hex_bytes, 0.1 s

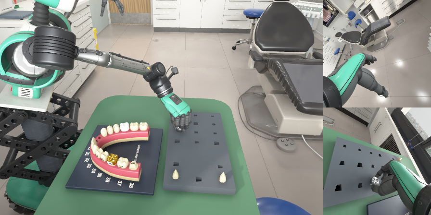R 65 540 694, 0 100 -1, 80 -1 -60, 12, tips 15 26 125, 16 64 126, 7 43 73, -10 40 65, -21 39 59. L -292 306 1470, 0 100 0, -97 0 -22, 96, tips 15 12 123, 21 -106 124, 4 -106 125, -13 -107 122, -28 -104 102. Base. Camera 584, 0 55 84, 100 1 0

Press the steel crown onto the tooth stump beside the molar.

800800800800800800FFF7FF81A7FC8008008008008008008008008008038007ED800800800800800800000800800800800800800800800800800800800800800800800800800
